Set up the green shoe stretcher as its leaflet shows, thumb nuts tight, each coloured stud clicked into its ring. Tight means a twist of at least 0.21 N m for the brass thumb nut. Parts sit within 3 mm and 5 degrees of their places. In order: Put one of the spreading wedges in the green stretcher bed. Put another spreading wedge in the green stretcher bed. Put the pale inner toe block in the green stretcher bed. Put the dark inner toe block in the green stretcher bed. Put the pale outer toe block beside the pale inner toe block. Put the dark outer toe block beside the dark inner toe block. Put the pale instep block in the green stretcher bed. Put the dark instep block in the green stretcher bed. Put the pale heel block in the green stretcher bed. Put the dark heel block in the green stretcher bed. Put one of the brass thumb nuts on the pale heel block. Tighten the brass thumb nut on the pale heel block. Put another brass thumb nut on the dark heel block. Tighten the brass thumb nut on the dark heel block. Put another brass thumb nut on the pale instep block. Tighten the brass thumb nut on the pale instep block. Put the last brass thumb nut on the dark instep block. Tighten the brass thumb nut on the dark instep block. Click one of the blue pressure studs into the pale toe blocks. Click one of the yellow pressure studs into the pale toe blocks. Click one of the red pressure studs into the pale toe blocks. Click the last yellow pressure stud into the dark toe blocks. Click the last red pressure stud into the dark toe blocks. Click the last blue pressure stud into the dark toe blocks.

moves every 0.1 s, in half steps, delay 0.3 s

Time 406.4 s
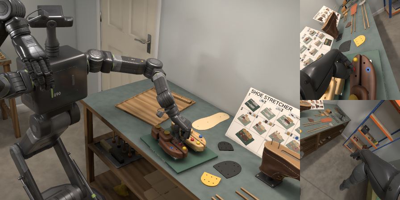C528 R416609483500600500573500432096t515488623i521606624m504606625r487607622l472604602e351622492 L548730579501600499411501546000t514459623i517447626m506456569r490459562l478460556e511674669

Li500507497
L497524503t501492497i500508497
L497528503
L499528504
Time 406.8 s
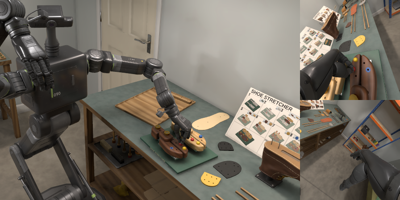C528 R416609483500600500573500432096t515488623i521606624m504606625r487607622l472604602e351622492 L548730579501600499411501546000t514458624i517447626m506457571r490459563l478461557e511674669

hold
hold
L499508504
L499488504
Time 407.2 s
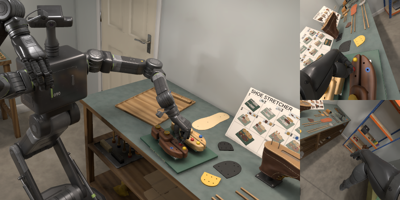C528 R416609483500600500573500432096t515488623i521606624m504606625r487607622l472604602e351622492 L548730579501600499411502546000t513459624i516447626m506457571r490459563l478461557e511674669

L502470510
L506454512t502492498l501500501
L507452516t502491498i501509497
L508458519t503490497i502511496l501500500
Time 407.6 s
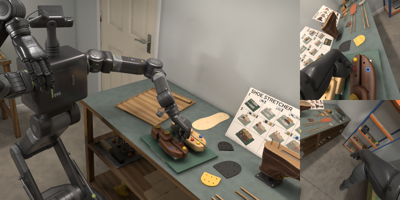C528 R417610482500600500573500432096t515488623i521606624m504606625r487607622l472604602e351622492 L548728579500600500411500546000t513457624i516447626m506457571r490459563l478461557e511673669

L506474515t502489496i502512495
Lt502488496i502513495m500499499r500500499
Lt503487495i503514495
Lt503486494i503515494
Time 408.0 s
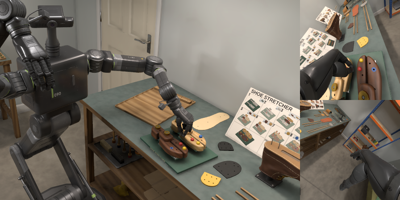C528 R417609482500600500573500432096t515488623i521606624m504606625r487607622l472604602e352622493 L549721582500600500411500546000t514457624i516447626m506457571r490459563l479461557e511671671

Lt502494498i501507498m500500497r500500497l500500498
Lt501497499i499503499r500500498
Lt501510502i499489502m500500499
Lt500522503i498472503m500500503r500500501
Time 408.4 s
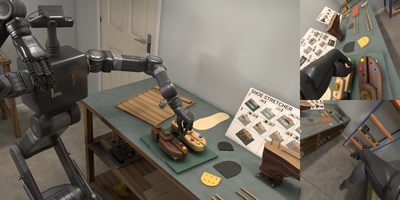C528 R417609482500600500573500432096t515488623i521606624m504606625r487607622l472604602e351622493 L550720583500600500411500546000t514457624i519448626m506456569r490459562l479461556e510670672

Lt498543501i498457500m500500505r500500502l500500502
Lt501545498i499459496m500500506
Lt502534496r500500502
Lt502518496i500487496r500500502l500500502
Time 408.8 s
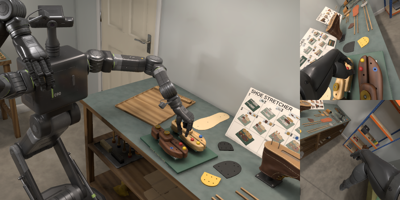C528 R417609482500600500573500432096t515488623i521606624m504606625r487607622l472604602e351622492 L550720583500600500411500546013t514471626i516429629m506456569r490459561l479461555e510670672

hold
Lr500500502l500500502
Li500496499
Lr500500502
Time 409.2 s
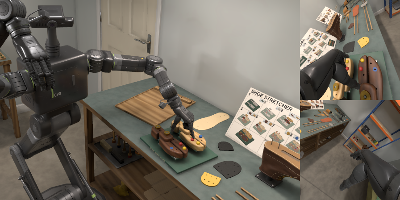C528 R417609482500600500573500432096t515488623i521606624m504606625r487607622l472604602e351622492 L550720583500600500411500546070t515512623i516398625m506456574r490459564l478461558e510670672

Lr500501501
hold
hold
hold
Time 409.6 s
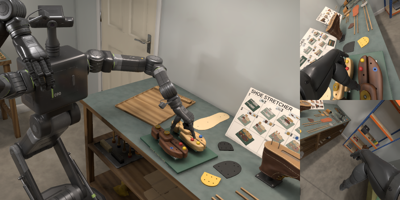C528 R417609482500600500573500432096t515488623i521606624m504606625r487607622l472604602e351622492 L550720583500600500411500546072t515513623i516394624m506456574r490459566l478461559e510670672

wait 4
Lt500491502i499503501
Lt500486502i499508502
Lt500484500i499511502
Lt500487495i500512501
Lt500489488i500511495
Lt501489484i500510491
Lt501491487i501510484
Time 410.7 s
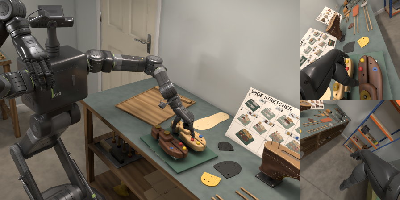C528 R417609482500600500573500432096t515488623i521606624m504606625r487607622l472604602e351622492 L550720583500600500411500546052t515497624i515404626m506456574r490460566l478461559e510670672

Lt501489492i501510486
Lt501490497i502510491
Lt500495499i501510497
Li501505500
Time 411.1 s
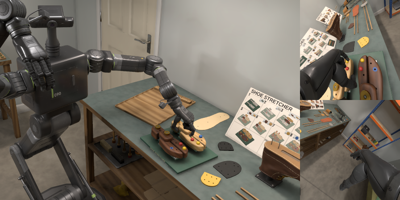C528 R417609482500600500573500432096t515488623i521606624m504606625r487607622l472604602e351622492 L550720583500600500411500546033t516485609i515417616m506456574r490460566l478461559e510670672

Li501505500
Li500504500
Lt500499500i500504500
Lt501496500i500502500
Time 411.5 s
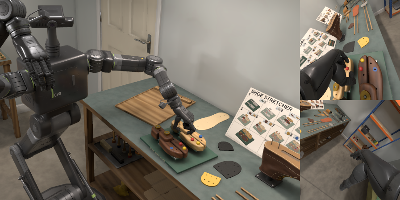C528 R417609482500600500573500432096t515488623i521606624m504606625r487607622l472604602e351622492 L550720583500600500411500546019t516477606i517429608m506456574r490460566l478461559e510670672

Lt501497500
Lt501494498i501507497m500500499r500500499
Lt500499500i500501500m499500500r499500500
L497500500t500496499i501504498m500500499
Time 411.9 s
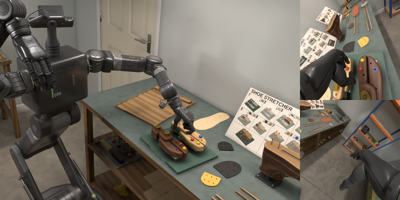C528 R417609482500600500573500432096t515488623i521606624m504606625r487607622l472604602e351622492 L550720583500600500411500546015t517475606i517433608m506456574r490460566l478461559e510670672

L497508497t500501501i499496501m500500501r500500501e501496498
L495516493
L493520492
L493524492
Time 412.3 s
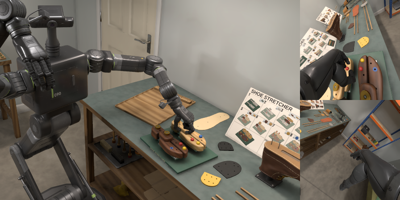C528 R417609482500600500573500432096t515488623i521606624m504606625r487607622l472604602e351622492 L550720583500600500411500546010t517471605i518437606m506456574r490460566l478461559e511670672

L493526492
L493524492
L493524492
L495524493
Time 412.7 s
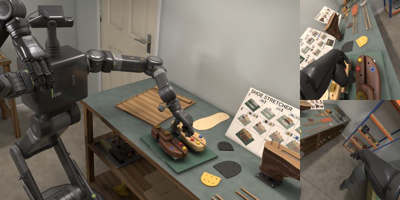C528 R417609482500600500573500432096t515488623i521606624m504606625r487607622l472604602e351622492 L549725581500600500411500546013t517473606i517433607m506456575r490460566l478461559e511672670

L495522496
L498520499498502499500
L497520500
L499518502
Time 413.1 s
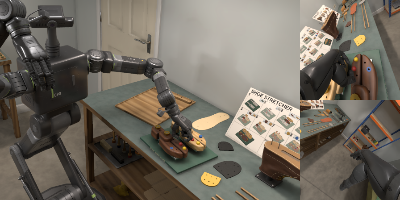C528 R417609482500600500573500432096t515488623i521606624m504606625r487607622l472604602e351622492 L548730579500600500411500546013t517473606i517433607m506456575r490460566l478461559e511674668

L499512502
L500510500
hold
L497502500
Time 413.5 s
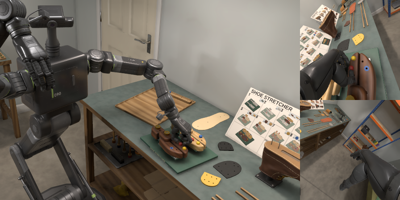C528 R417609482500600500573500432096t515488623i521606624m504606625r487607622l472604602e351622492 L548734579500600500412501547013t517473606i517433607m506456575r490460566l478461559e511675669

hold
hold
hold
Lt500495500i500504500
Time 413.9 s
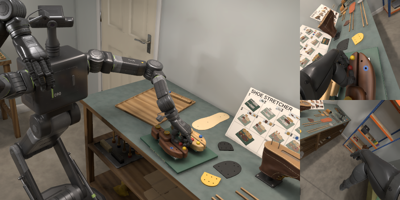C528 R417609482500600500573500432096t515488623i521606624m504606625r487607622l472604602e351622492 L548736579500600500412501547013t517473606i517433607m506456575r490460566l478461559e510676668

L499496502
Li500505500
Li500505500
L500496500
Lt500499500i500505500
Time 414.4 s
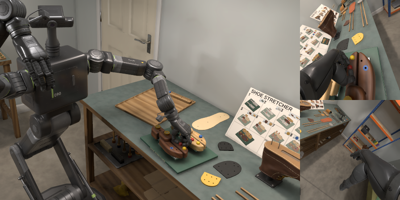C528 R417609482500600500573500432096t515488623i521606624m504606625r487607622l472604602e351622492 L548736579500600500412501547007t517469606i518436607m506456575r490460566l478461559e510676668

Lt500501499i500502499m500500499
L499498502t501497497i501504497m500500497r500499498l501500499
Lt501493496i502507495r500500497l501500497
Lt501492496i502508495m500500497
Lt501491496i502510495m500500497r500500497
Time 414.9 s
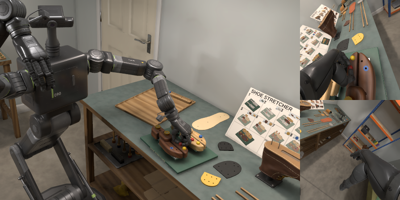C528 R417609482500600500573500432096t515488623i521606624m504606625r487607622l472604602e351622492 L548735579500600500412501547005t517469607i518440608m506456574r490460566l478461559e510676668

Lm500500497r500500497l501500498
Lm500500497r500500497l501499498
Lm500500497r500500497l500500498
Lm500500497r500500497l500500498
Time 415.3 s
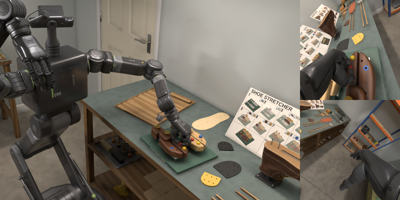C528 R417609482500600500573500432096t515488623i521606624m504606625r487607622l472604602e351622492 L548735579500600500412501547005t518468606i519439608m506456570r490460563l479461556e510676668

L497496500
L497494500m500500497r500499498l500499498
L498492499
hold
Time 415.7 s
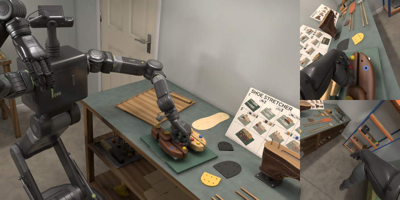C528 R417609482500600500573500432096t515488623i521606624m504606625r487607622l472604602e351622492 L548735579500600500412501547005t518468606i519439608m506456567r491460560l479460554e510676668

Lm500499498r499499499l500499499
hold
hold
Lt500495498i500505497
Lt500500499i500500499m500501501r501500500l500501500
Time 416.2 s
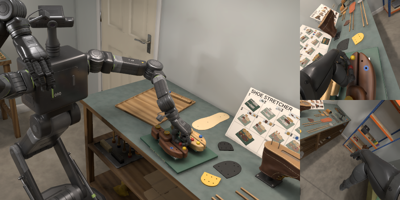C528 R417609482500600500573500432096t515488623i521606624m504606625r487607622l472604602e351622492 L548735579500600500412500547005t518468607i519440609m506455563r490459557l479459552e510676668

Lt500501500i500499500
Lt500502499i500498500
Lt500503500i500495501m500500501r500501501l500500501
Lt500504500i499494500m500501506r499501504l501502502
Lm500500506l501501505
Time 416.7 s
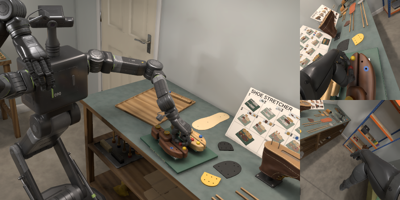C528 R417609482500600500573500432096t515488623i521606624m504606625r487607622l472604602e351622493 L548734579501600499412501547006t518468606i519439608m506456563r491459557l478460551e511676668

Li499498499m500500506
Lm500500505r500499504l500500503
Lt499500500m500500504l500500502
L497482503m500500503r500499503l500500502
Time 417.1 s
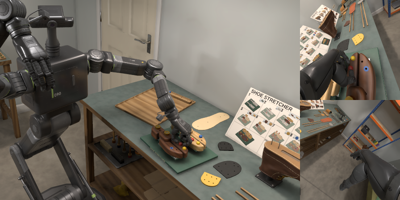C528 R417609482500600500573500432096t515488623i521606624m504606625r487607622l472604602e351622492 L548735579500600499412501547012t518472606i518433608m506457569r490460561l479461555e511675668

L499456504r500500502
L500436523500498500500l500500502
L498436557r500501501
L496452597r500501501
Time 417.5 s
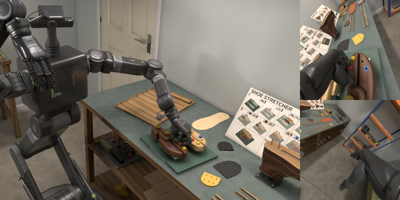C528 R417609482500600500573500432096t515488623i521606624m504606625r487607622l472604602e351622492 L548733579500600500412500547012t517473606i518433608m506457573r490459564l479461558e511675668

L498474624500498500500
L497492637
L498500640
L498498640502498501500
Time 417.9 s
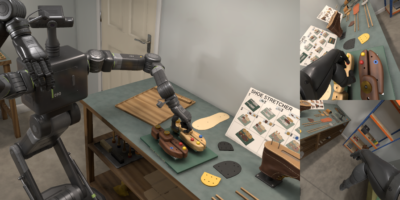C528 R417609482500600500573500432096t515488623i521606624m504606625r487607622l472604602e351622492 L548722592501600500411501546012t517473606i518433608m506457574r490460566l478461559e508670679

L498498640
L497498637500496500500
L497498637e415456573
L497500637e414460562
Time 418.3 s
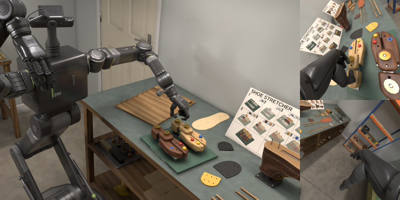C528 R417609483500600500573500432096t515488623i521606624m504606625r487607622l472604602e351622493 L547722620501600500411501545012t517473606i518433608m506457574r490460566l478461560e496662700

L499500635500498503500
L497500637
L499496635500498500500
L499498638500496500500
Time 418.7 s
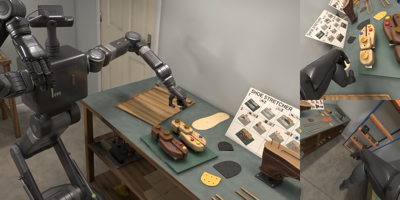C528 R417609483500600500573500432096t515488623i521606624m504606625r487607622l472604602e351622492 L547722648501600499410501543012t517473606i518433608m506457574r490460566l478461560e479652716

L500498636e441484522
L500498636e447506521
L500500636500498500500e450522521
L499500638e454534519
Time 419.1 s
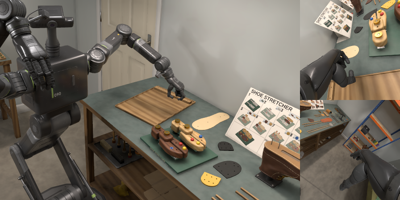C528 R417609483500600500573500432096t515488623i521606624m504606625r487607622l472604602e352622493 L547722675500600499409500541012t517473606i518433608m506457574r490460566l478461560e465644722

L497498637502498501500e462542515
L499498635
L500500634503498500500
L500504634
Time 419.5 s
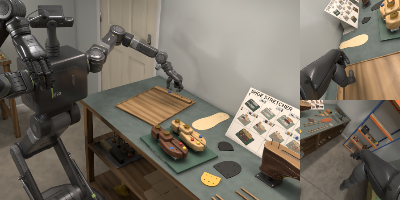C528 R417609483500600500573500432096t515488623i521606624m504606625r487607622l472604602e352622492 L547722703500600499408501540012t517473606i518433608m506457574r490460566l478461560e454647726

L500514634
L500532621502498501500
L500554602
L501564572
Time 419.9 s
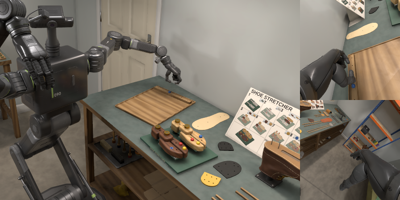C528 R417609483500600500573500432096t515488623i521606624m504606625r487607622l472604602e352622493 L546724734500600499408500538012t517473606i518433608m506457574r490460566l478461560e452659728

L500564541
L500546516
L499522504
hold
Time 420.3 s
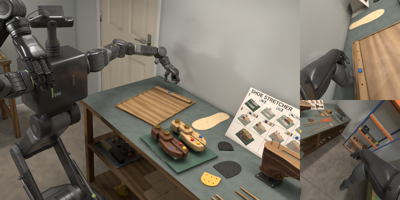C528 R417609483500600500573500432096t515488623i521606624m504606625r487607622l472604602e352622493 L546734749500600499407500538012t517473606i518433608m506457574r490460566l478461560e459667725

hold
L500498497
hold
hold
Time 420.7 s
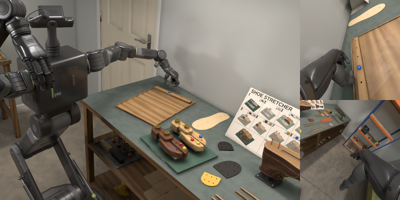C528 R417609483500600500573500432096t515488623i521606624m504606625r487607622l472604602e351622493 L546739751500600500407500538012t517473606i518433608m506457574r490460566l478461560e462671724

L501498496
L501498493
hold
hold
L500496497
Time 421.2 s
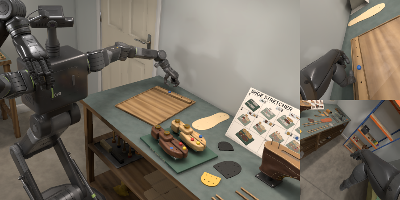C528 R417609483500600500573500432096t515488623i521606624m504606625r487607622l472604602e352622492 L546739751500600500407500538012t517473606i518433608m506457574r490460566l478461560e462671724

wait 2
L496504489
L492514478498498499500
L490528477
L493536484
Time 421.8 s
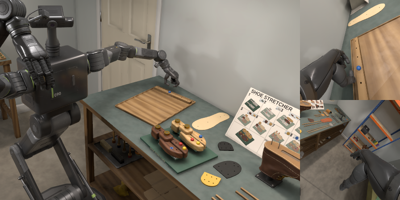C528 R417609483500600500573500432096t515488623i521606624m504606625r487607622l472604602e352622493 L546739750500600500407500538012t517473606i518433608m506457574r490460566l478461560e462671724

L498536490
L501530493
L501518496
hold
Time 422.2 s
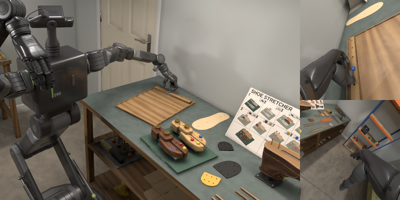C528 R417609483500600500573500432096t515488623i521606624m504606625r487607622l472604602e352622493 L545745747500600499407500537012t517473606i518433608m506457574r490460566l478461560e459673724

hold
hold
hold
L498500499
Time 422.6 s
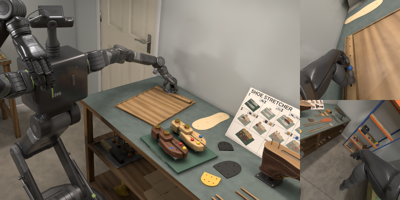C528 R417609483500600500573500432096t515488623i521606624m504606625r487607622l472604602e352622493 L545749746500600499407501537012t517473606i518433608m506457574r490460566l478461560e459676724

hold
hold
hold
hold
hold
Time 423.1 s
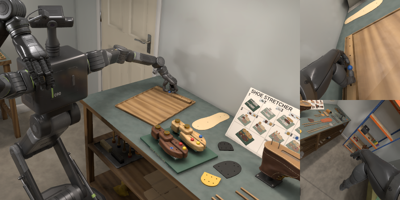C528 R417609483500600500573500432096t515488623i521606624m504606625r487607622l472604602e352622493 L545749747500600499407501537012t517473606i518433608m506457574r490460566l478461560e459676724

Lt500495500i500505500
L500496500
Li500505500
Li501505500
Li501505500
Lt500502499i500501499
Lt501498498i500502498m500500499r500500498l501500499
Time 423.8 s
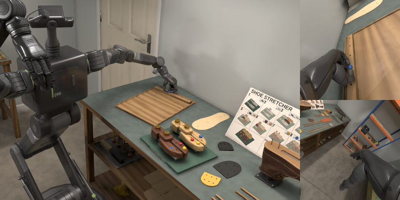C528 R417609483500600500573500432096t515488623i521606624m504606625r487607622l472604602e352622493 L545749747500600499407500537006t517468606i518438608m506457574r490460566l478461560e460676724

Lm500500497r500500497l501500497
L500496497t501496499i501504499
L500492497i501506498m500500497r500500497l500500497
L500490497i501505498m500500497r500500497l500500498
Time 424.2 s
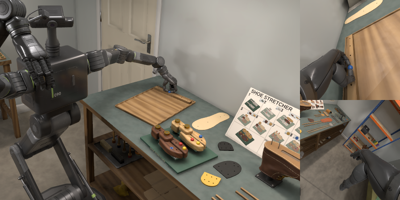C528 R417609483500600500573500432096t515488623i521606624m504606625r487607622l472604602e352622493 L545749747500600499407500537005t517469606i518440607m506457573r490460565l479461559e460676723

L500486497t500498499m500500497l500500498
L501470496m500500497r500499498l500499498
L499446494500502500500
L498420480500506500500m500499498r500499499e480448515
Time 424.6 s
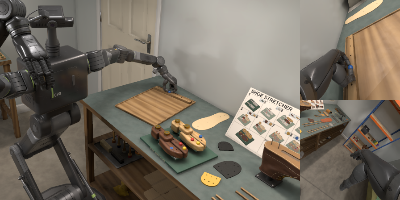C528 R417609483500600500573500432096t515488623i521606624m504606625r487607622l472604602e352622493 L545748747500600499407500537005t518468607i518440608m507456569r490460561l479461555e459675724

L497402459500512500500
L497402428500522500500t499498498r499499499l500499499
L493420397500534500500t499497498
L494448374500542500500i501505498m500500499r500499498l500499499
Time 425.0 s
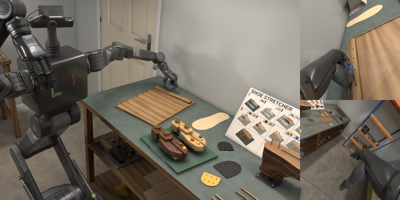C528 R417609483500600500573500432096t515488623i521606624m504606625r487607622l472604602e352622493 L545739746500600499408501538005t518468607i518440608m507456567r490459560l479460554e457669726

L495474363500546500500t500496497i501506497m500500498r500499498l500500498
L495490357500548500500t500495497i501507497r500499498l500500498
L493498356500548500500t500494497m500500498r500499498
L492498354499548502500i501508496l500499499
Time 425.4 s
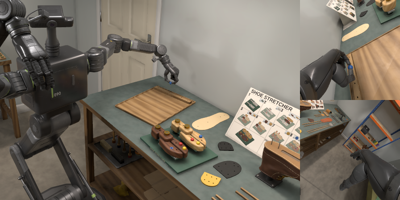C528 R417609483500600500573500432096t515488623i521606624m504606625r487607622l472604602e351622492 L543723728501600500418501557005t517468607i518440608m507455566r490458559l478459553e451660728

L492498357499546502500
L492498357500546500500
L492498357500548500500t500496497i501506497
L495498357500548500500t500498498i501504498l501500501
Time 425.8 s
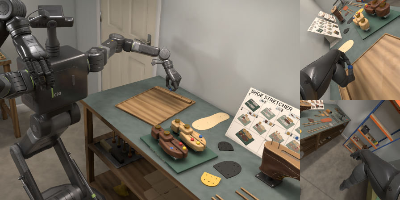C528 R417609483500600500573500432096t515488623i521606624m504606625r487607622l472604602e352622493 L542722699500600500440500580005t517468607i518440608m507455563r490457556l478459551e455659727

L495496357499548502500m500500501r500500501l501501501
L493498356499548502500m500500502r500501502l501501502
L493498356498548499500
L492498357498546499500
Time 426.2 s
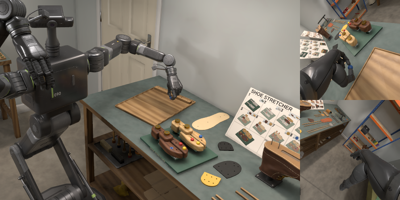C528 R417609483500600500573500432096t515488623i521606624m504606625r487607622l472604602e352622493 L541722668500600500473500596005t517468607i518440608m507455563r490457556l478458551e470659721

L492496357500546500500
L492496357500546500500
L493498358500546500500
L492500360500546500500t500497498i501505498
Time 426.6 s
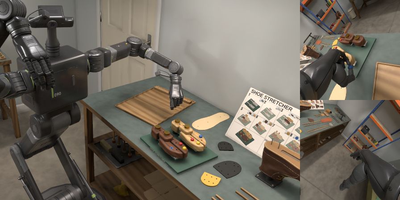C528 R417609483500600500573500432096t515488623i521606624m504606625r487607622l472604602e352622493 L540722643500600500502500600005t517468607i518440608m507455565r490458558l479459553e483659713

L492498357500548500500i501506497e578498378
L492496357498548499500t500496497m500500499r500499499l500500499e571498364
L492496357498548499500t500495497i501507497m500500498r500499498e557502359
L491500362500546500500t500494497i501508496l500499499e544508350
